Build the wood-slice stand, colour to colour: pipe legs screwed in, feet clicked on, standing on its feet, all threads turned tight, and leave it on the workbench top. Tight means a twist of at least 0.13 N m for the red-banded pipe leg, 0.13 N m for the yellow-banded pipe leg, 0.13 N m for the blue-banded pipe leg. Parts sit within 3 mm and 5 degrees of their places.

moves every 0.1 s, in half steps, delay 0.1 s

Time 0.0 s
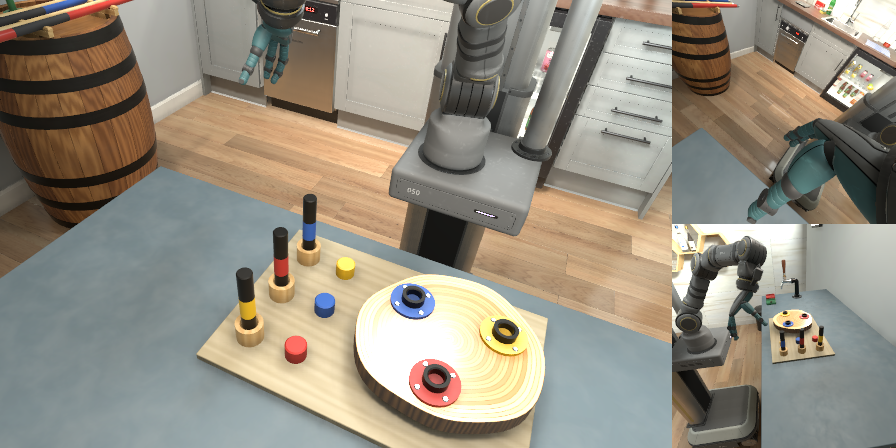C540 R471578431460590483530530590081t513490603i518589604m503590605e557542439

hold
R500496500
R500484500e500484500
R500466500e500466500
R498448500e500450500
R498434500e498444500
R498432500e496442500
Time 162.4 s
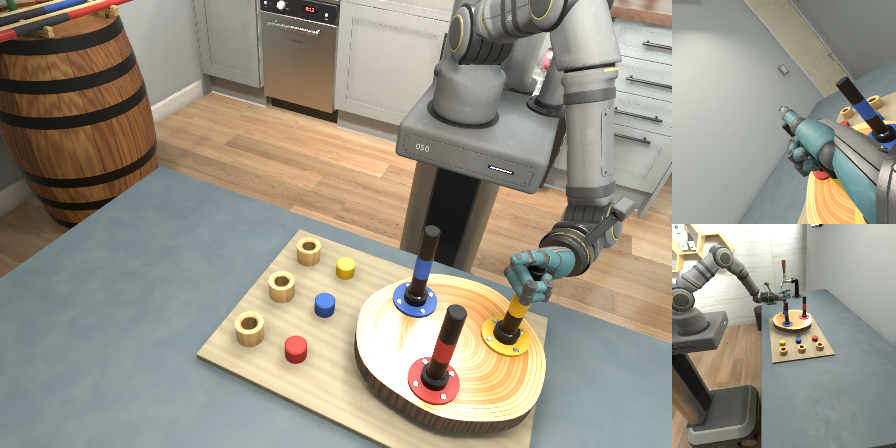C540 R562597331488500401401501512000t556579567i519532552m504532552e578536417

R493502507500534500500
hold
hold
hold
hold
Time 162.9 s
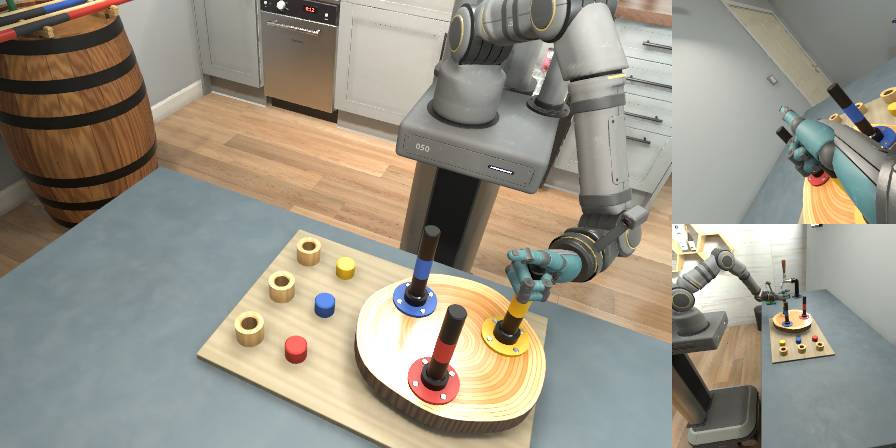C540 R560597331474500403403501526000t556579567i519532552m504531551e579539416

Ri500503494m500503493
R503500504i500503504m500503504
Ri500512523m500511526
Ri501531533m500535541
R500500500i502534530m500537536
R498496498i501524515m500527518
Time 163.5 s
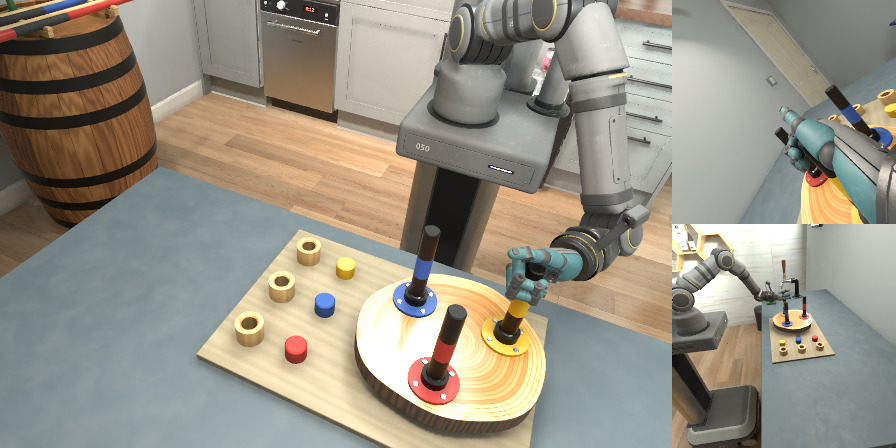C540 R561597332473501404404501527000t555580567i518541572m504539575e580539416

R498480498i500513505m500515504
R498458498
R498430498
R498412500i500501500
R498414500
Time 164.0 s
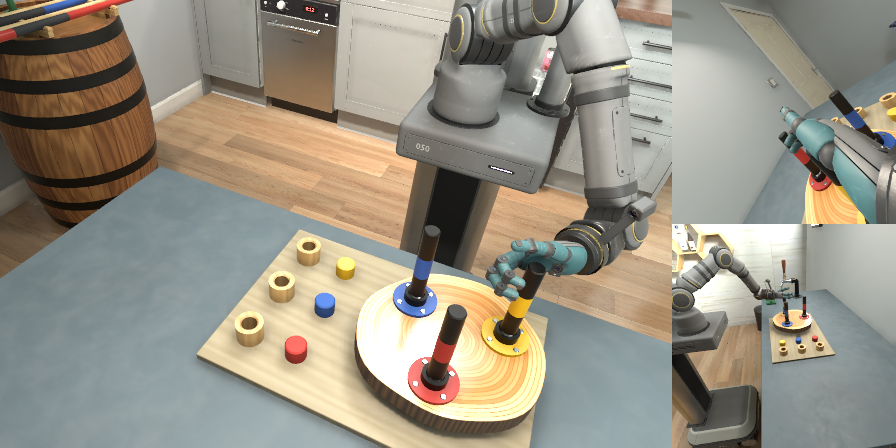C540 R561593332473500404404501527000t554580567i519567588m504570593e579536417

R498430502
R498456500
R498478500
hold
hold
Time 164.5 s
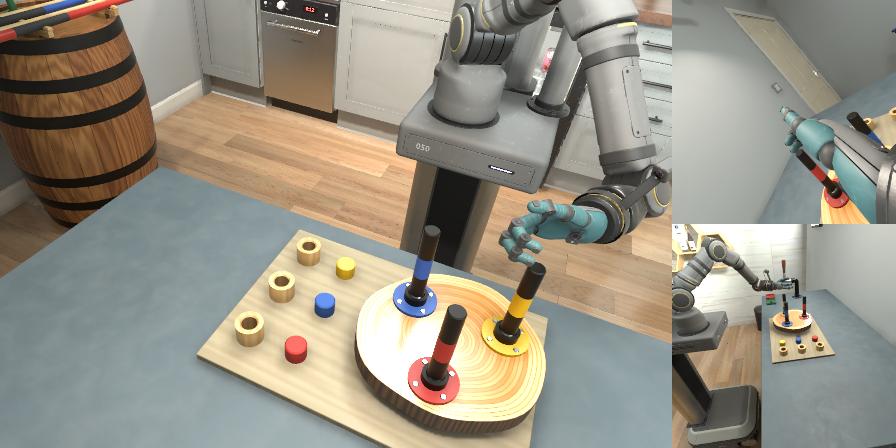C540 R561580332472500404404501528000t554580567i519568588m504571593e578529422

hold
Rt502498501i500501502
Rt510482512i500505510m500503503
Rt505455527i500513515m500508507
Rt482432535i500515513m501513509
Rt453426525i500512507m501512508
Rt455448511m501508504
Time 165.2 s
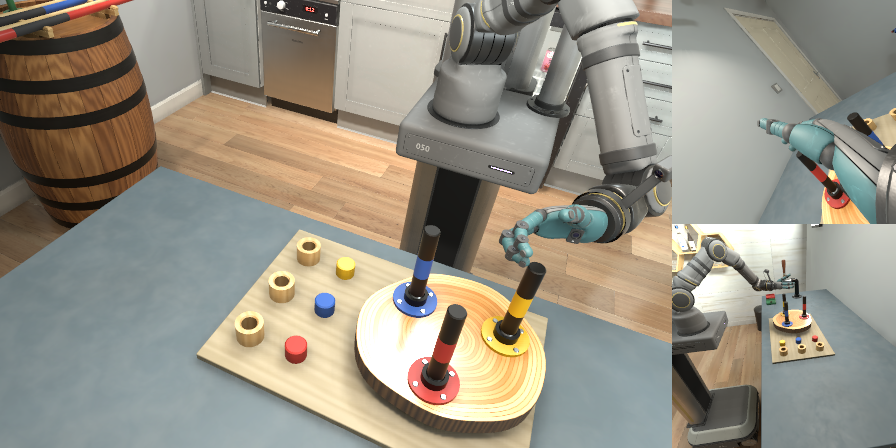C540 R561580332472500404404500528025t560543592i520581603m504579600e578529422

Rt470471500i500504500m500506503
Rt489488497m500504501
Rt494495498
Rt497498499
R491498511504502500500t498509501i500494501m500494500
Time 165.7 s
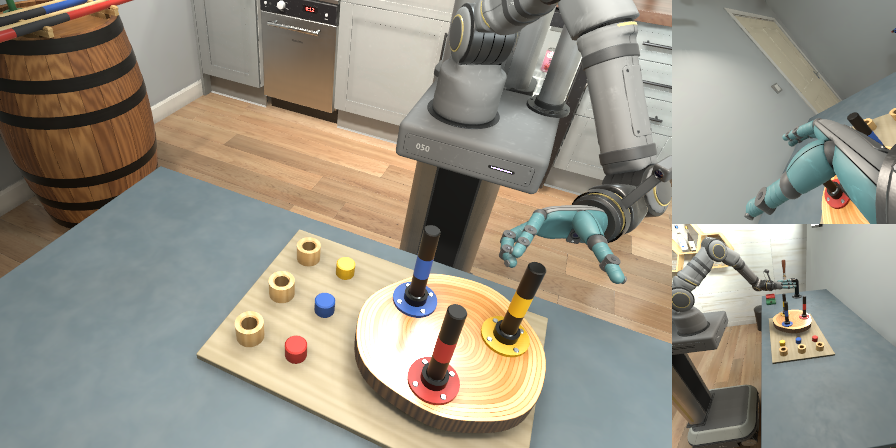C540 R561580332472500404404500528081t515490603i520588605m505589605e578529422

R480498528510504499500t499515501i500489500m500488500
R463498552521506497500t500516501i501489500m500488500
R444500578531510492500t500513500m500488500
R429504598537512491500t500506500i500493499m500490500
R422512609542514487500t500504500i500496500m500495500
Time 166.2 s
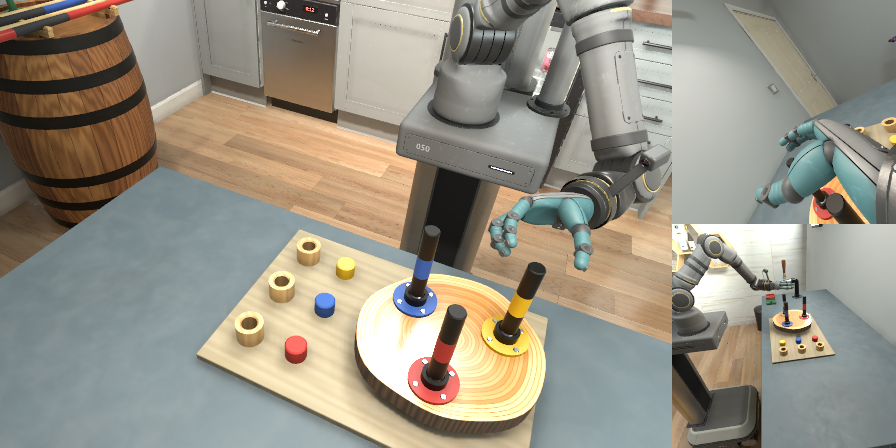C540 R556580338470509405405499530058t513506604i520575606m505577605e576524426

R422522611542514487500i500495500m500496500
R424532606540516487500t500508500i500498500
R432538594538514487500t500501500i500498500
R439542583532514488500t500499500
R444548580530514486500
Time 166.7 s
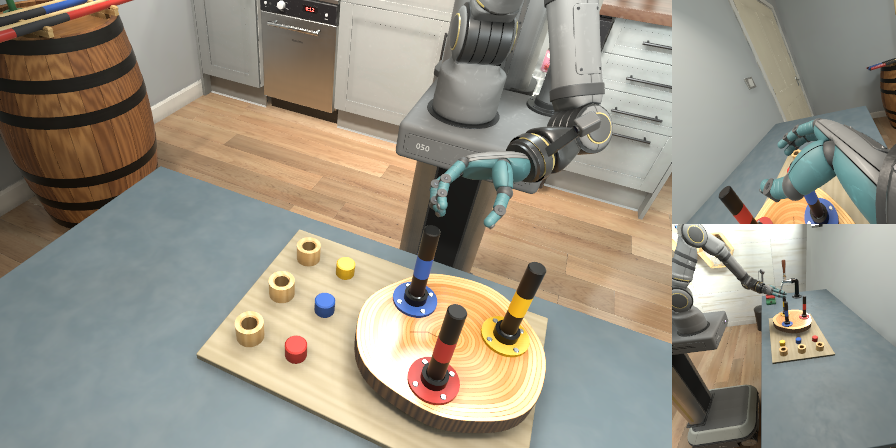C540 R541586359463537415408497538044t513513605i520570605m505569605e571513440

R441560583530514486500
R437572589530516482500
R434584591530516482500
R434592591529516479500
R435596589529516479500
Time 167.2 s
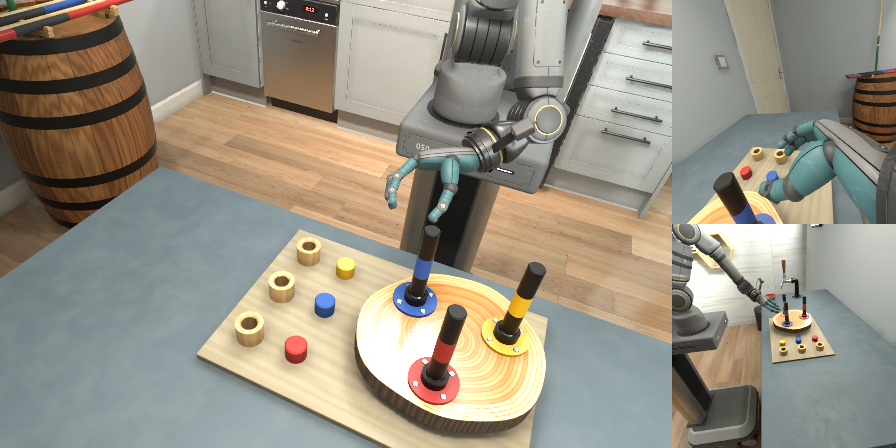C540 R529598376461557428412498547047t513510604i520569605m505569605e567510444

R440596579525516481500
R446594564522514483500
R459586541516510488500
R470574518
R481554504504502497500
